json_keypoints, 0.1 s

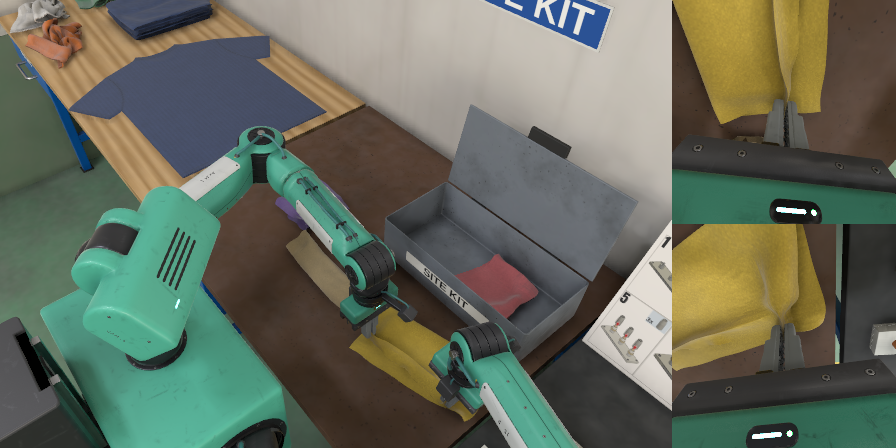R 458 -207 26, -1 13 -99, -2 -99 -13, 3. L 442 2 27, 1 0 -100, -100 2 -1, 3. Base. Camera -7 -480 1012, 43 55 -71, 78 -63 -2
{"right": {"points": [460.1, -223.0, 144.7, 458.7, -195.5, 27.4, 458.3, -218.3, 24.3]}, "left": {"points": [440.0, 2.5, 147.1, 430.2, 2.5, 26.9, 453.1, 2.1, 27.2]}, "base": [0.0, 0.0, 0.000]}

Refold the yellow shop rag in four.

{"right": {"points": [458.4, -225.4, 143.7, 457.8, -195.8, 26.7, 457.3, -221.5, 23.1]}, "left": {"points": [435.6, 3.0, 143.3, 424.3, 3.3, 23.1, 449.8, 2.8, 23.5]}, "base": [-0.1, 0.0, 0.000]}
